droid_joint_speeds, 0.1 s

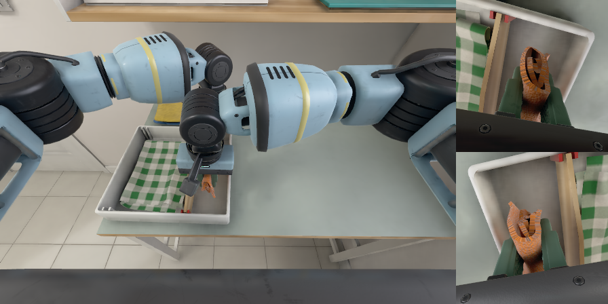R joints 124 8 -98 102 93 -79 94, 407 52 887, 0 5 -100, 0 100 5, 18. L joints 123 9 -101 68 96 -85 -123, 589 48 885, 0 6 -100, -1 -100 -6, 18. Torso joints 382. Base. Head 0 52. Camera 197 1 1277, 62 0 -79, 0 -100 0

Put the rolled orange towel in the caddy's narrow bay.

[-0.26, 0.07, -0.13, 0.07, -0.36, 0.30, 0.04, 0.87, -0.18, -0.12, -0.12, -0.13, -0.18, 0.03, 0.03, 0.86, 0.000, 0.000, 0.000, 0.00, 0.00, 0.00]
